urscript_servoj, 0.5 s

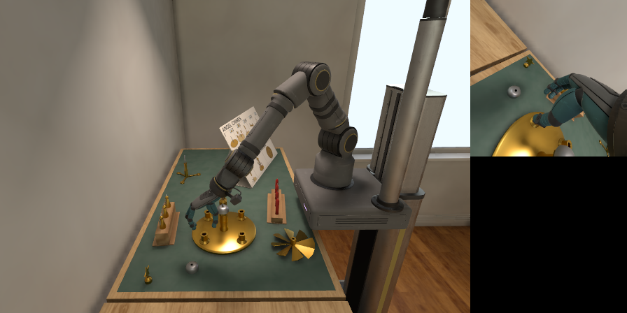R joints -33 29 0 107 -58 22 82, 499 229 918, -1 0 -100, 100 1 -1, 44, tips 12 11 104, 21 67 105, 6 68 105. Torso joints 573. Base. Camera 398 870 1414, 1 -92 -40, -100 -1 -1
servoj([-0.5675, 0.5102, 0.0021, 1.8599, -1.0115, 0.3836, 1.4395])
rq_move(115)
set_thumb([0.012, 0.011, 0.104])
set_index([0.021, 0.067, 0.105])
set_middle([0.006, 0.068, 0.105])
set_torso([0.573])
set_base([0.000, 0.000, 0.0000])

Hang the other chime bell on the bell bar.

servoj([-0.6352, 0.8305, -0.0135, 1.5467, -1.0327, 0.4023, 1.5143])
rq_move(116)
set_thumb([0.012, 0.010, 0.104])
set_index([0.020, 0.067, 0.105])
set_middle([0.006, 0.067, 0.105])
